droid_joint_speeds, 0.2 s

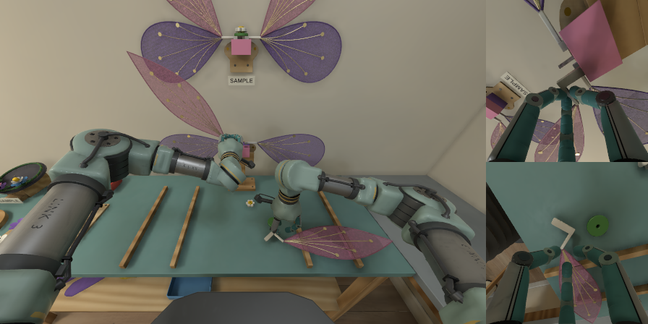R joints 76 34 -80 112 121 -119 165, 450 -136 84, -1 0 -100, 67 -74 0, 24, tips 0 -20 146, 17 10 147, -17 10 147. L joints 100 16 -114 101 36 -103 140, 700 47 305, 100 4 -1, -1 8 -100, 1, tips 0 13 146, 5 -5 145, -5 -4 145. Torso joints 323. Base. Head 0 34. Camera 115 -1 596, 82 0 -57, 0 -100 0

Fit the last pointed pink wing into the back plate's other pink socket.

[-0.07, -0.02, 0.01, -0.05, -0.08, 0.02, -0.05, 0.84, 0.000, 0.000, 0.000, 0.000, 0.000, 0.000, 0.000, 0.000, 0.000, -0.02, -0.01, -0.01, -0.03, -0.02, 0.00, 0.01, 0.84, 0.000, 0.000, 0.000, 0.000, 0.000, 0.000, 0.000, 0.000, 0.000, 0.000, 0.000, 0.000, 0.00, 0.00, 0.00]
